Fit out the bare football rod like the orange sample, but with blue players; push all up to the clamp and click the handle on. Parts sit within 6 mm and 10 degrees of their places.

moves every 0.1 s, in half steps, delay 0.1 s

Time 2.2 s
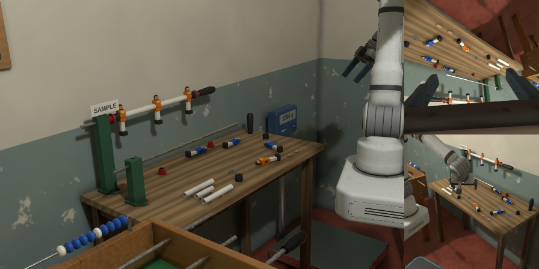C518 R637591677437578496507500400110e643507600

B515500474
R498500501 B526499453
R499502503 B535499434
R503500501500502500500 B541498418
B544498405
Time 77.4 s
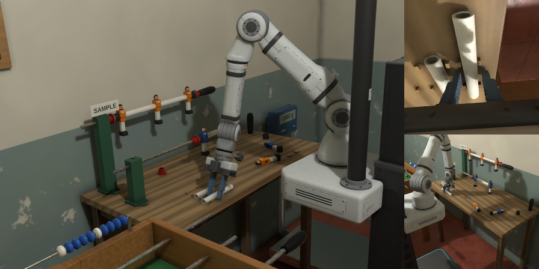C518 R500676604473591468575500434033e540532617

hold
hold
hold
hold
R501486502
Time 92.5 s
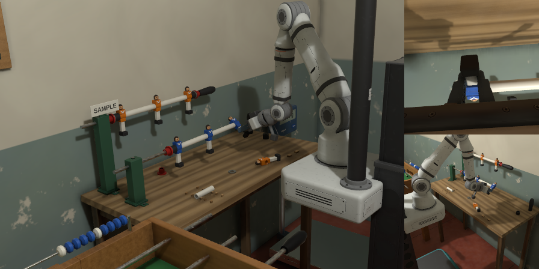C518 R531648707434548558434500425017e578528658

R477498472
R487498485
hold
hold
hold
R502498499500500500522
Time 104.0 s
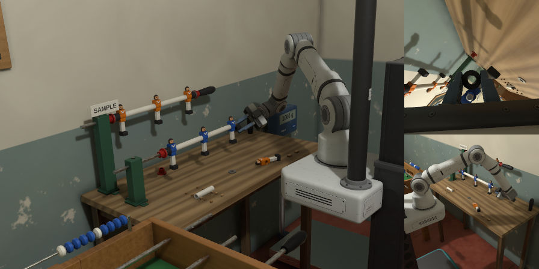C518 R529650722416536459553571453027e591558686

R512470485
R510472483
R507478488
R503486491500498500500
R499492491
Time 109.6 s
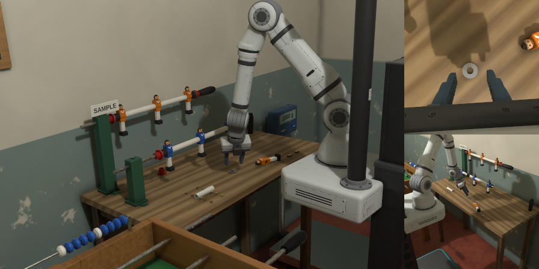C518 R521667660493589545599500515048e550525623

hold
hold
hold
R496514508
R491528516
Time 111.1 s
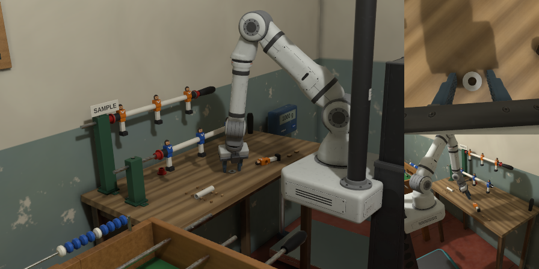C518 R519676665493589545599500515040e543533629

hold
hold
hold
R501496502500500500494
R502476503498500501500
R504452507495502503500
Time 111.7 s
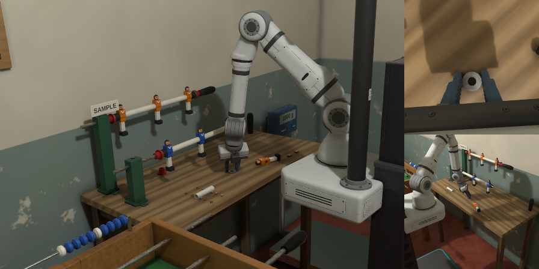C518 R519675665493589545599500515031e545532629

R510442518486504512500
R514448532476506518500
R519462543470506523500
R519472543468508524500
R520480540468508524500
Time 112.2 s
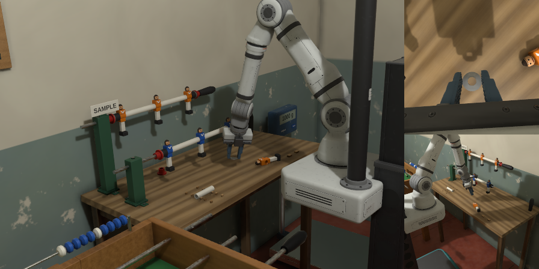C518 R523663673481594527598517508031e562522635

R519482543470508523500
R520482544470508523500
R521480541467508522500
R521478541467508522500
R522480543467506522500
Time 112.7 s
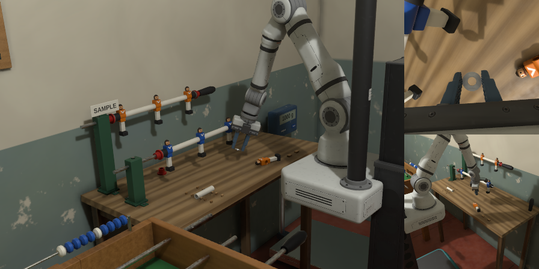C518 R528658684464593502593536494031e575522646

R520478544468506521500
R520478544468506521500
R522476543466506521500
R523476545466506521500
R521474546466506521500
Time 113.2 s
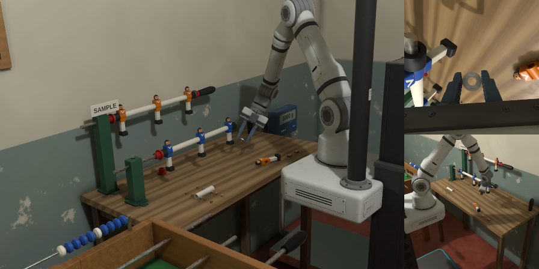C518 R534653695447582479585548477031e584527659

R520474544467508520500
R520474544466506521500
R519474545466506521500
R516474545466506521500
R507472543467504520500
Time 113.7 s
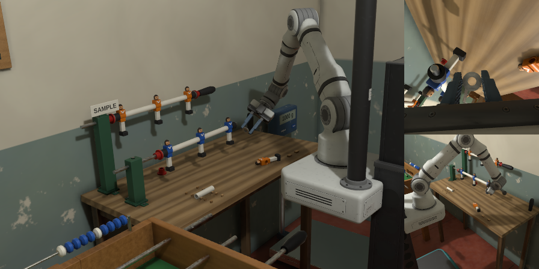C518 R539647706433563461574552458031e592537672

R495474539467502520500
R484476537467502520500
R481482530473502518500
R485484520482502512500
R490490509490500507500
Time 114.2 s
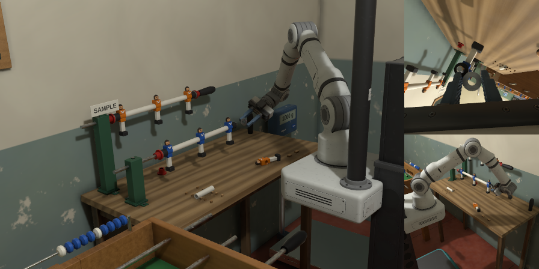C518 R536641715425542449566550444031e593549681

R495496503
hold
hold
hold
R493506504
R485512510
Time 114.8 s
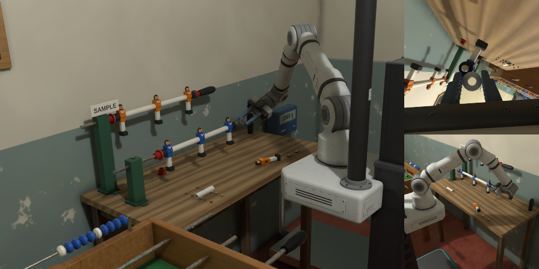C518 R535641715425540448566550443031e592551682

R479514512
R479514512
R484510508
R488508503
R491504497500502500500
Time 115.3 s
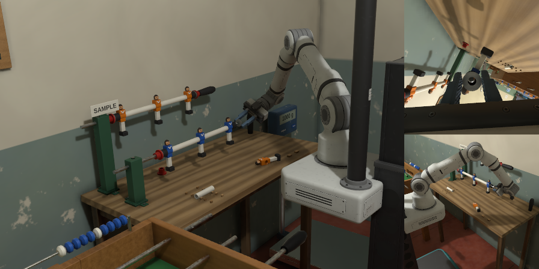C518 R531644718425540448566550443031e590555684

R492500491
R491498490
R489498488
R486500483
R483500478
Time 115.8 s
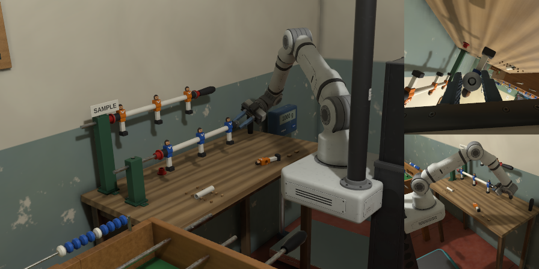C518 R528644715424540448565550443031e588553683

R484500480
R488498486
R494498494
hold
hold
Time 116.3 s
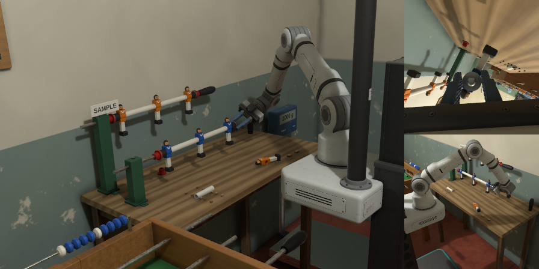C518 R525644712424540448565550443031e586552682

hold
R502500499500500500514
hold
hold
hold
hold
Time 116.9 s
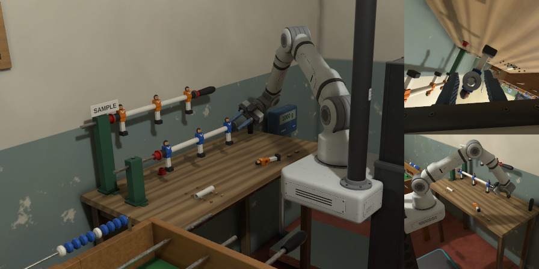C518 R526644712424540448565550443045e586552682

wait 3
R518484512503502501500
R534470518506506498500
R534458504516514494500
R513456477525520490500
R494456456531522489500
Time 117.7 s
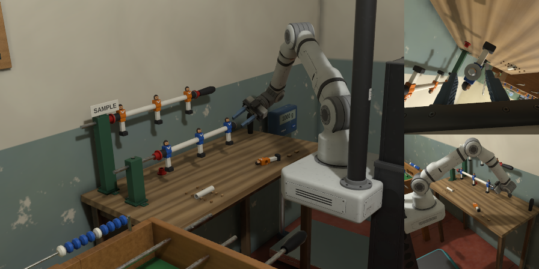C518 R531639713422545456563553442045e591541675

R485460450533522488500
R478466450533522488500
R474470450534520487500
R470474452535518484500
R468478456534516482500
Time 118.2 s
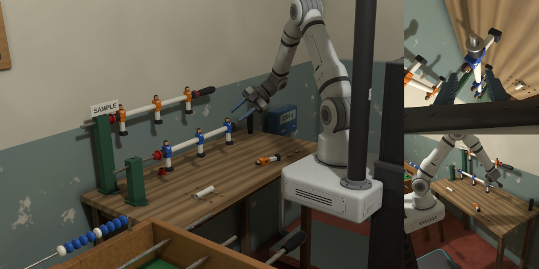C518 R526629701422561487558563448045e590520650

R463482460535514481500
R458486463534512479500
R454490468533510478500
R450494473533510478500
R447496478534510475500
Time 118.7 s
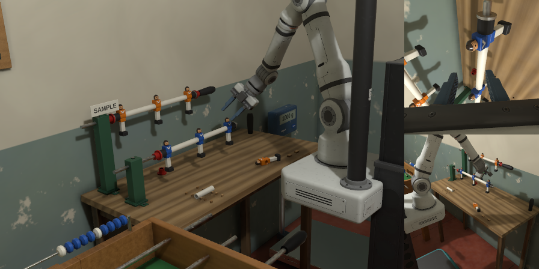C518 R515625692434573515564566460045e586511631

R443498480533508473500
R438500484529508471500
R434504489528508469500
R428504490526508468500
R424508491524510467500
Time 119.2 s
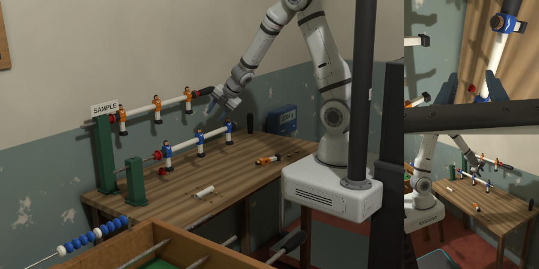C518 R500626687454579540576558472045e575512623

R418512490520510465500
R412516492517510464500
R409530484513510462500
R410544474510510462500
R413560464505508465500
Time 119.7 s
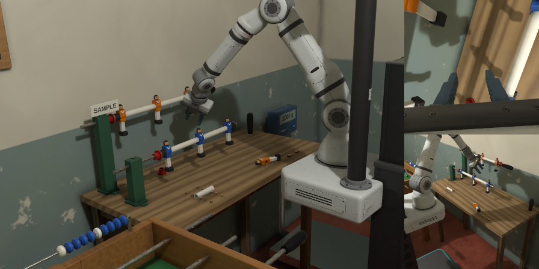C518 R479630684484582555589536472045e551525622

R421570462502508467500
R426578465499510469500
R426582473497512473500
R431588477496510476500
R441588477495508479500
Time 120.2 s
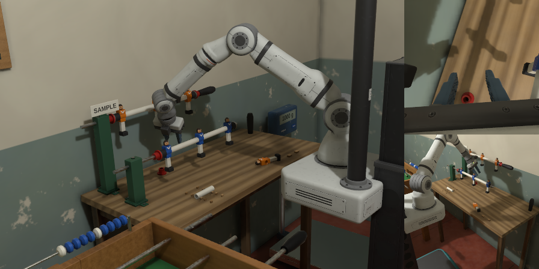C518 R459649675512583555593511464045e525552622

R457576476496508483500
R472556480498506489500
R488530489
hold
hold
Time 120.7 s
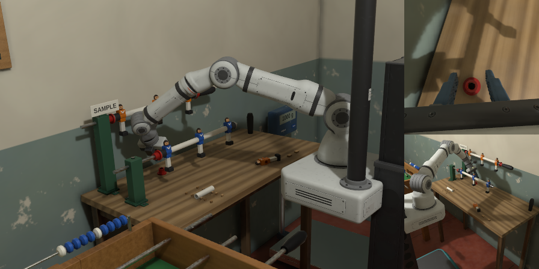C518 R451664670524582552591500459045e516570621

hold
hold
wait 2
R498498501
hold
hold
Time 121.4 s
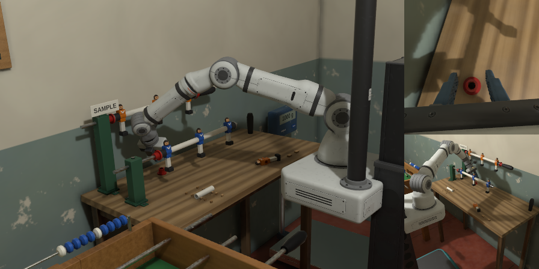C518 R451664670523582552591500459045e516570621

hold
R496512493
R492526488
R493538490
R499538496
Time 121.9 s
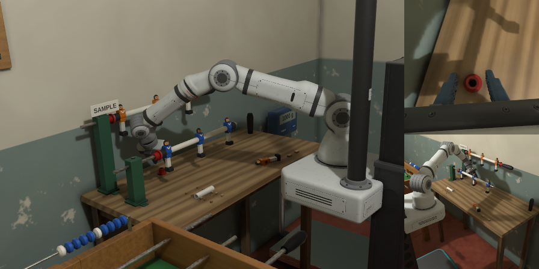C518 R450668669523582552591500459045e515573620

R502532499
R502524499
R500512500
R500504500
hold
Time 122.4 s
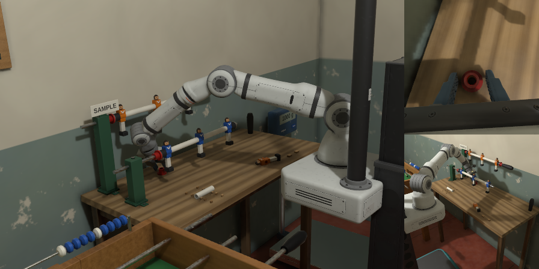C518 R450673669523582552591500459045e514577620

hold
hold
R500498500500500500472
hold
hold
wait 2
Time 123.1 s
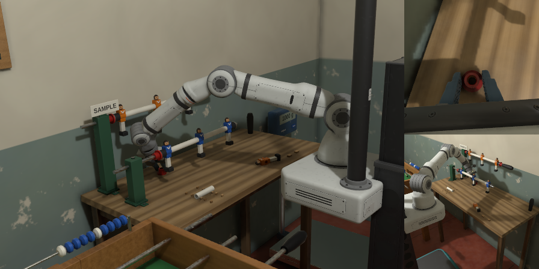C518 R450673669523582552591500459024e514577620

hold
R500496500
R502472503
R506444508499498503500
R515414519499494513500
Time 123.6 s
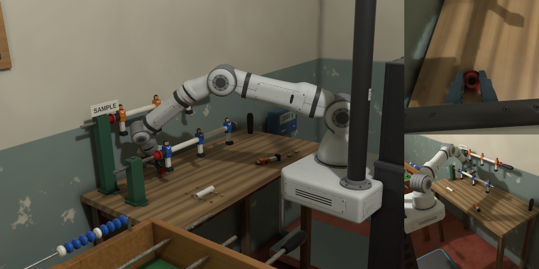C518 R450668670522582552592501460023e515573621

R528402527499490520500
R546400529500486529500
R560408527500484532500
R569418528497484536500
R575426536496486537500
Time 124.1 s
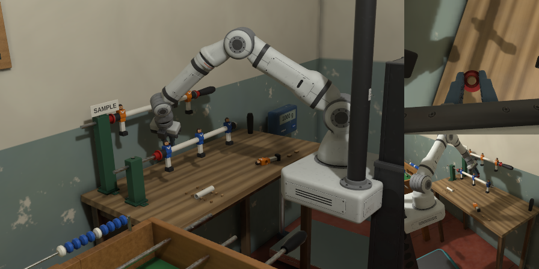C518 R461645677495585553593523471023e535539623

R575440546494488538500
R572452553492488539500
R567466561490488538500
R565478565489486537500
R565484567486486536500
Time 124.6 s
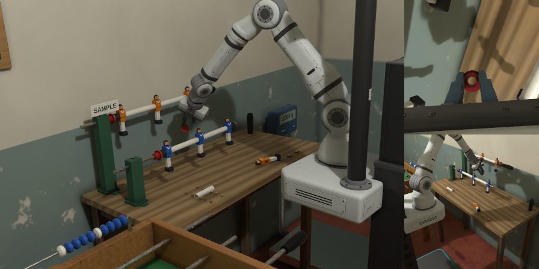C518 R479634691462581544583551478023e559522629

R563488568483486536500
R564486570480486535500
R566488569477484530500
R568492565473484528500
R567500561472484526500
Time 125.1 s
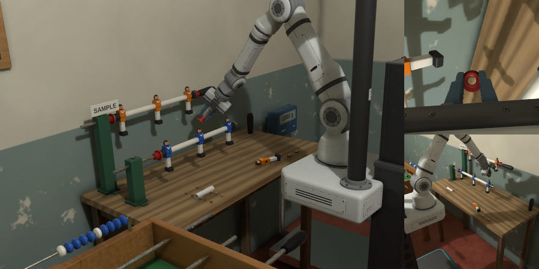C518 R496631708436573524569568477023e573521643

R565512557470484523500
R561524555468484521500
R561536551468484521500
R563542547468484524500
R566546540467484522500
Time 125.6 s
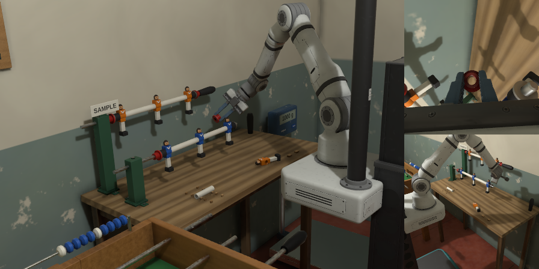C518 R512638721422562495560573467023e582533665

R567548532468482521500
R568546519469482518500
R566542509471484517500
R556532501474486515500
R540524495481490511500
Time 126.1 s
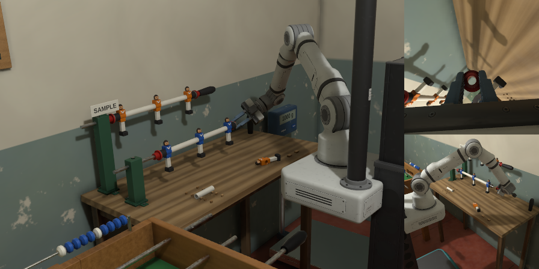C518 R529649726416544469554571455023e591553684

R521512495490494507500
hold
hold
R499500498
hold
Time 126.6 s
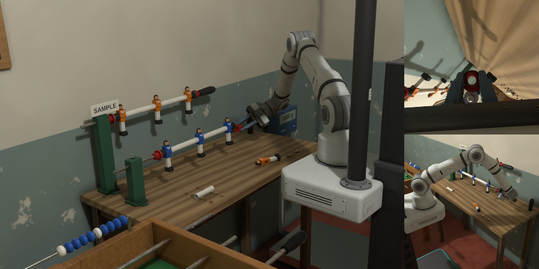C518 R531651726415540465553571454023e592557686

R502492496
R505482489
R505472482
R504470478
R502474477500498500500
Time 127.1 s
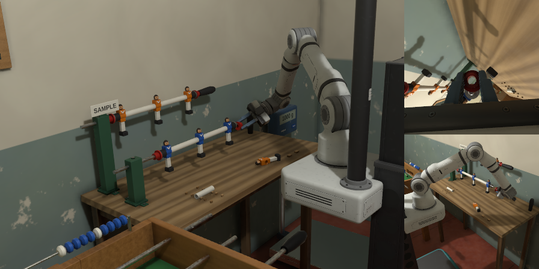C518 R532646723415541465553571454023e593552683

R498480479
R494488484
R492494488
R492498488
R491500490
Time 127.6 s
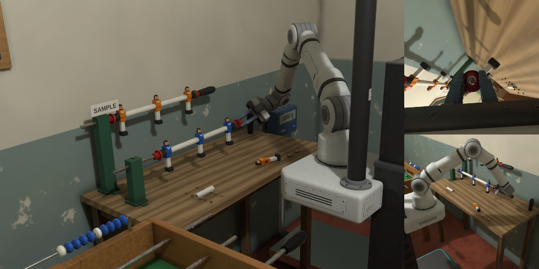C518 R531644719416541465553571454023e592548681

R487500485
R484500480
R475500471
R469498465
R461500456
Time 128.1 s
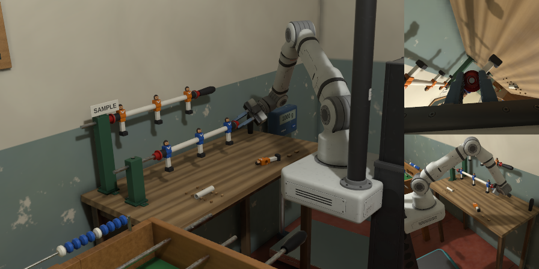C518 R526644713416540465553571454023e589546678

R456500450
R456500450
R464498457
R474498469
R485500481
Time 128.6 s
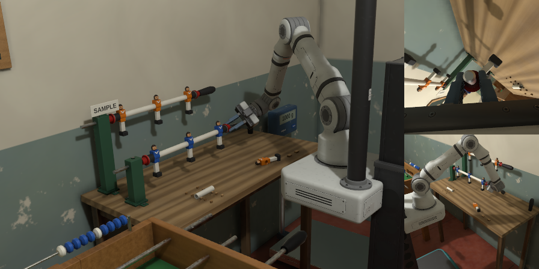C518 R516644702416540465553571454023e583542674

R493500493
hold
hold
R496500493500500500518
hold
hold
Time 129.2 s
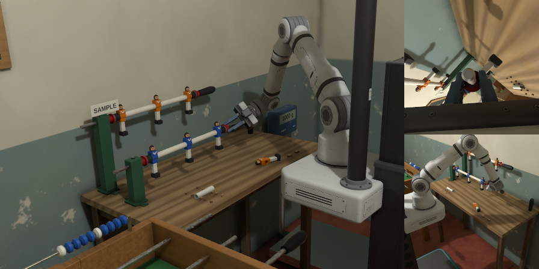C518 R516644701416541465553571454025e582542673

hold
R500500500
hold
hold
hold
R522490512
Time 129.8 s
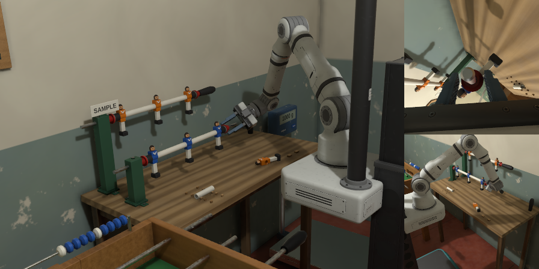C518 R516644701416541465553571454041e582542673

R543482524503500498500
R555480535510504491500
R553488539520506484513
R544494540526506478500
R537500540529506475500
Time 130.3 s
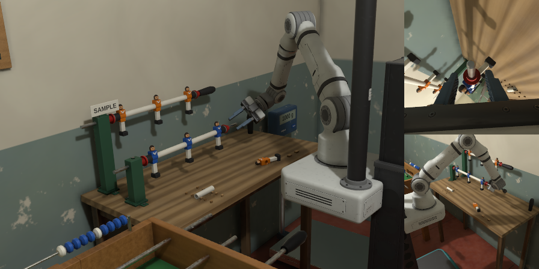C518 R527641709419552473559571461052e589536670

R530504540529508475500
R525506541530508477500
R524508542532506476500
R523508545531506474500
R523506545531506474500
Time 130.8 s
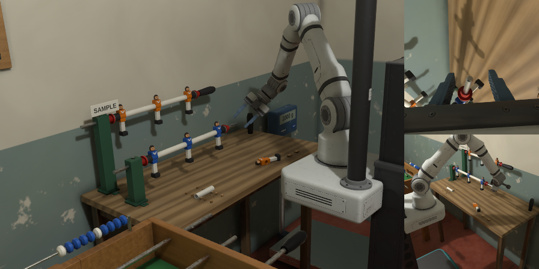C518 R534642720431572494571566475054e590529664

R522506548531504474500
R522508548531504474500
R521508549529504475500
R522508550529504475500
R521508553532504476500
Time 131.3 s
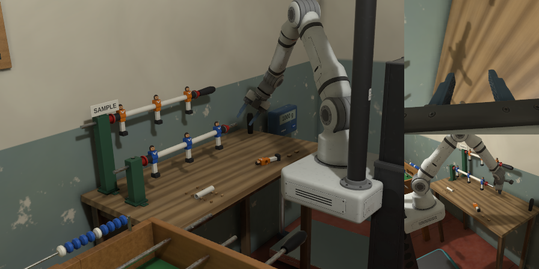C518 R539644732448584517583554488054e589527661

R521508556532504476500
R521506556531504474500
R522506558531504474500
R520508559532504476500
R519510560532504476500
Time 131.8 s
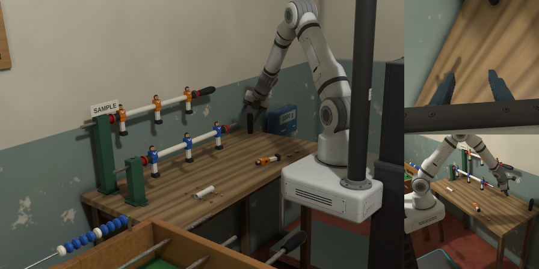C518 R544645747467584542593537498054e586529661

R518508563532504476500
R516508564532504476500
R516508566532502476500
R514510568532502476500
R515508572533504478500
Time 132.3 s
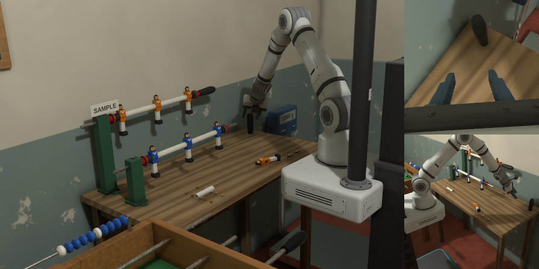C518 R548648763485575565598517504054e581535667

R515510569532504479500
R513510566530504480500
R510508554525502483500
R507506539520502487500
R505502521
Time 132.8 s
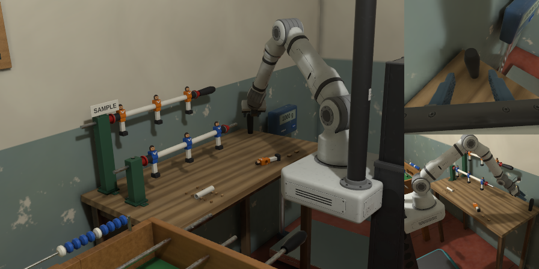C518 R551650778497559581600501503054e577545674

hold
hold
hold
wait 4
R499516520
R497530543
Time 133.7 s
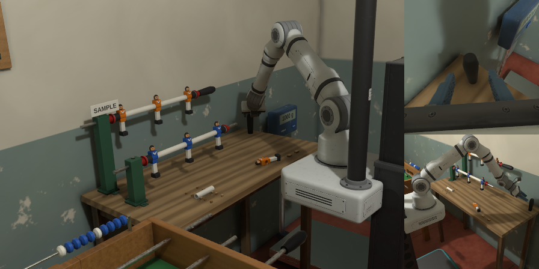C518 R551650779498558582600500503054e576547675

R498540554
R497534550503500501500
R500526539
R500520532
R499512520
